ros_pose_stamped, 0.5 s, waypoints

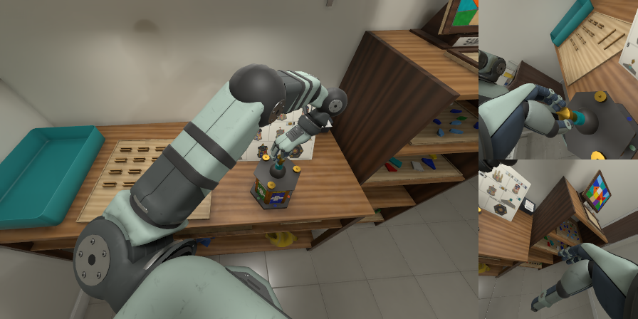R 404 -253 422, 1 0 -100, 100 0 1, 81, tips 13 -10 103, 18 89 104, 3 90 105, -11 90 102. L 483 119 240, -1 -1 -100, 83 -55 0, 24, tips 12 -19 104, 20 -55 105, 4 -57 105, -9 -36 47. Base. Head 33 53. Camera 116 38 683, 51 33 -80, 55 -84 0
right_pose: {position: {x: 0.4038, y: -0.2534, z: 0.4217}, orientation: {x: 0.707, y: 0.707, z: 0.003, w: 0.002}}
right_gripper: {position: 0.0806}
right_thumb: {thumb_x: 0.0125, thumb_y: -0.0103, thumb_z: 0.1033}
right_index: {index_x: 0.0178, index_y: 0.0890, index_z: 0.1043}
right_middle: {middle_x: 0.0033, middle_y: 0.0896, middle_z: 0.1053}
right_ring: {ring_x: -0.0106, ring_y: 0.0899, ring_z: 0.1022}
left_pose: {position: {x: 0.4828, y: 0.1193, z: 0.2398}, orientation: {x: 0.882, y: 0.472, z: -0.006, w: 0.001}}
left_gripper: {position: 0.0245}
left_thumb: {thumb_x: 0.0122, thumb_y: -0.0194, thumb_z: 0.1044}
left_index: {index_x: 0.0203, index_y: -0.0555, index_z: 0.1051}
left_middle: {middle_x: 0.0043, middle_y: -0.0574, middle_z: 0.1051}
left_ring: {ring_x: -0.0090, ring_y: -0.0360, ring_z: 0.0465}
base: {forward: 0.0000, left: 0.0000, turn_left: 0.000}
head: {pan: 0.578, tilt: 0.920}

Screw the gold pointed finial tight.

right_pose: {position: {x: 0.4038, y: -0.2535, z: 0.4217}, orientation: {x: 0.707, y: 0.707, z: -0.001, w: 0.000}}
left_pose: {position: {x: 0.4800, y: 0.1198, z: 0.2402}, orientation: {x: 0.574, y: 0.819, z: -0.005, w: 0.003}}
left_gripper: {position: 0.0359}
left_thumb: {thumb_x: 0.0123, thumb_y: -0.0152, thumb_z: 0.1044}
left_index: {index_x: 0.0203, index_y: -0.0629, index_z: 0.1050}
left_middle: {middle_x: 0.0052, middle_y: -0.0633, middle_z: 0.1051}
left_ring: {ring_x: -0.0090, ring_y: -0.0349, ring_z: 0.0505}
base: {forward: -0.0005, left: -0.0004, turn_left: -0.001}
